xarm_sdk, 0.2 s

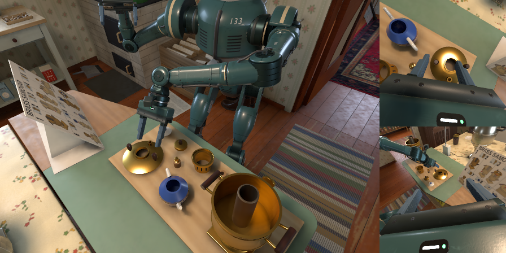R 286 -346 362, 72 51 -46, 63 -77 13, 110. L 575 -50 123, 61 0 -79, 0 -100 0, 63. Base. Camera 930 323 672, -60 -36 -71, -47 88 -4
right.set_servo_cartesian([286.3, -346.3, 362.3, 164.8, -61.4, 52.7])
right.set_gripper_position(850)
left.set_servo_cartesian([574.6, -50.2, 123.3, -179.8, -37.8, -0.4])
left.set_gripper_position(490)
base.move(0.0, 0.0, 0.0)

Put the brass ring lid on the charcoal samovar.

right.set_servo_cartesian([286.3, -346.3, 362.4, 164.8, -61.4, 52.7])
left.set_servo_cartesian([584.0, -82.0, 108.3, -179.8, -37.8, -3.9])
